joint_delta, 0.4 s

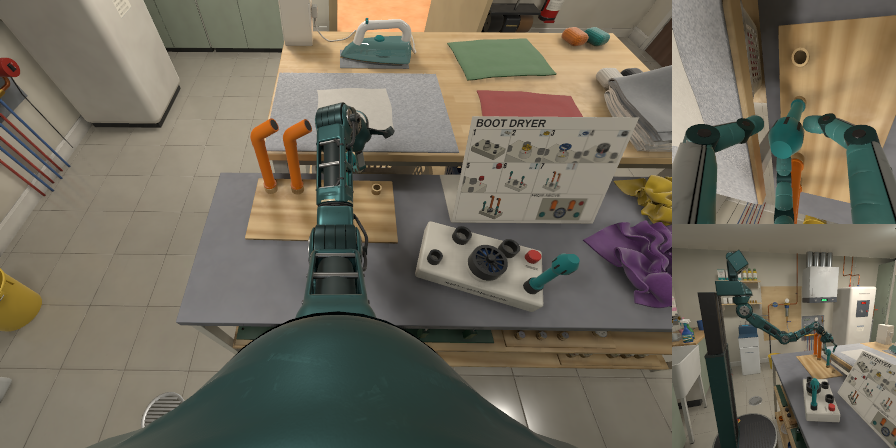R joints -1 45 68 -23 -66 -144, 714 -33 951, 24 -1 -97, -82 53 -21, 51, tips 0 -35 152, 29 17 152, -29 16 152. Torso joints 673. Base. Camera 100 0 1554, 55 0 -84, 1 -100 0

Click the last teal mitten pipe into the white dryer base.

R500495493498511506472t500510501i492496500m508495500 B500500500
